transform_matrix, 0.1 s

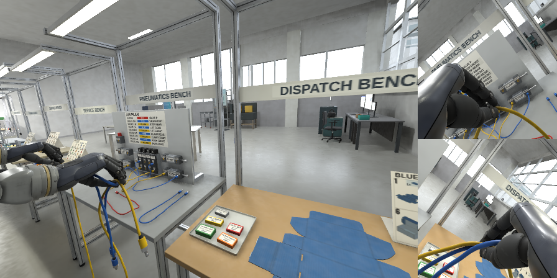R 450 -201 1230, 67 0 -75, 75 0 67, 0, tips 11 42 124, 18 54 126, 4 57 124, -13 50 122, -28 51 109. L 450 201 1231, 67 0 -74, -74 0 -67, 0, tips 17 -40 126, 22 -55 127, 4 -55 123, -13 -49 122, -27 -51 109. Base. Camera 225 -653 1416, 82 53 -19, 53 -84 -6
right matrix: 0.000 0.745 0.667 0.450 1.000 0.001 -0.002 -0.201 -0.002 0.667 -0.745 1.230; gripper: 0.000; thumb: 0.011 0.042 0.124; index: 0.018 0.054 0.126; middle: 0.004 0.057 0.124; ring: -0.013 0.050 0.122; little: -0.028 0.051 0.109
left matrix: -0.004 -0.742 0.670 0.450 -1.000 0.003 -0.003 0.201 0.000 -0.670 -0.742 1.231; gripper: 0.000; thumb: 0.017 -0.040 0.126; index: 0.022 -0.055 0.127; middle: 0.004 -0.055 0.123; ring: -0.013 -0.049 0.122; little: -0.027 -0.051 0.109
base: 0.000 0.000 0.000

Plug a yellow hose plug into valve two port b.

right matrix: 0.000 0.745 0.667 0.450 1.000 0.000 0.000 -0.201 0.000 0.667 -0.745 1.230; gripper: 0.001; thumb: 0.018 0.069 0.112; index: 0.019 0.038 0.119; middle: 0.004 0.051 0.122; ring: -0.012 0.049 0.121
left matrix: -0.004 -0.742 0.670 0.450 -1.000 0.002 -0.004 0.201 0.001 -0.670 -0.742 1.231; thumb: 0.019 -0.070 0.112; index: 0.020 -0.038 0.120; middle: 0.004 -0.051 0.122
base: 0.002 0.039 0.000
